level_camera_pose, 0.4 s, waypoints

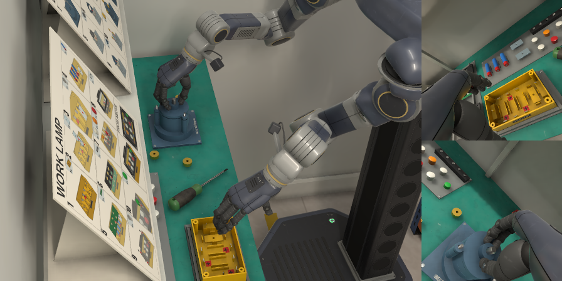R -62 1262 1420, 1 100 0, -93 0 -37, 21, tips 16 28 124, 25 65 126, 6 64 125, -10 43 56, -22 42 51. L 108 1207 986, 0 100 0, 96 0 27, 96, tips 15 12 123, 21 -106 124, 4 -106 125, -13 -107 122, -28 -104 102. Base. Camera 2146, 2 70 71, 100 -3 0
R485816605501600500407500463021t500500500i500500500m500500500r500500500l500500500 L527802496500600500596500527096t500500500i500500500m500500500r500500500l500500500 B500500500

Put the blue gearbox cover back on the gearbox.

R485809604501600500407500463035t500492500i500509500m500509500r500499503l500498504
